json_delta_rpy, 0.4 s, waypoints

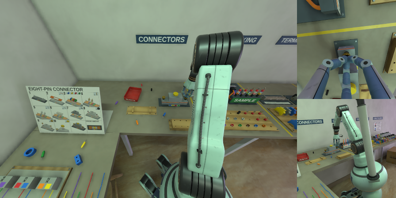R 229 -453 82, 0 -1 -100, -13 99 -1, 0, tips 0 -5 146, 5 6 146, -7 4 147. Base. Head -45 45. Camera 38 154 609, 50 -50 -71, -70 -71 0

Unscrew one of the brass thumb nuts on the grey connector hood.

{"arm": {"position": {"x": 0.6, "y": 0.7, "z": 3.0}, "rotation": {"roll": 0.4, "pitch": 0.4, "yaw": -0.9}, "grip": 0.03, "thumb": {"thumb_x": 0.0, "thumb_y": 13.1, "thumb_z": -7.0}, "index": {"index_x": -14.0, "index_y": -11.0, "index_z": -10.0}, "middle": {"middle_x": 17.0, "middle_y": -8.9, "middle_z": -10.0}}, "base": {"forward": -0.1, "left": 0.1, "turn_left": 0.0}}
